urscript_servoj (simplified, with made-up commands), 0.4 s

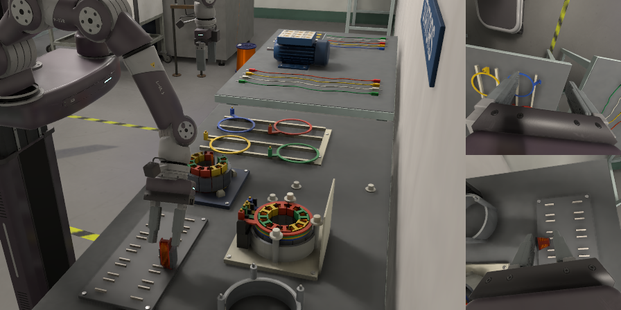R joints 5 49 31 74 -64 38 -45, 506 -349 74, 6 -57 -82, -99 -11 0, 38. L joints 50 21 24 102 0 33 -50, 297 475 189, 0 0 -100, 0 100 0, 94. Torso joints 822. Base. Camera 893 -1087 687, -27 85 -46, 95 30 -1
right: servoj([0.0799, 0.8495, 0.5467, 1.2840, -1.1181, 0.6713, -0.7857])
right: rq_move(152)
left: servoj([0.8809, 0.3710, 0.4149, 1.7857, -0.0010, 0.5691, -0.8800])
left: rq_move(0)
set_torso([0.822])
set_base([0.000, 0.000, 0.0000])

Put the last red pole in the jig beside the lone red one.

right: servoj([0.0720, 0.8471, 0.5469, 1.2853, -1.1225, 0.6807, -0.7861])
right: rq_move(220)
